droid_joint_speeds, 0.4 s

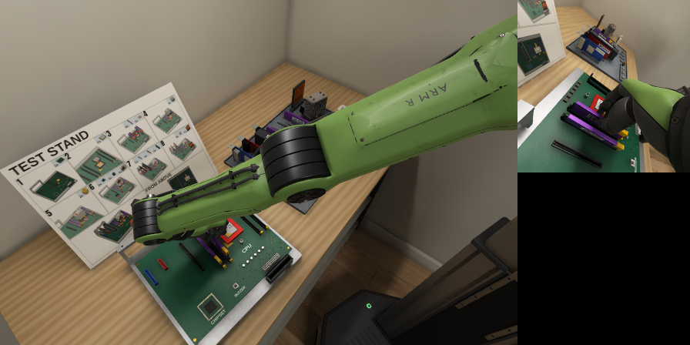R joints 43 26 16 -94 143, 413 -467 68, 1 5 -100, -98 -22 -2, 2, tips 15 39 124, 24 55 125, 5 55 125, -10 41 58. Torso joints 897. Base. Camera 482 -114 730, -32 -54 -78, -86 51 0

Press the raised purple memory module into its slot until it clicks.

[-0.18, -0.01, 0.37, -0.17, 0.08, 1.00, 0.000, 0.000, 0.000, 0.000, 0.000, 0.000, 0.000, 0.000, 0.000, 0.000, 0.002, -0.004, 0.000, 0.000, 0.000, 0.000]
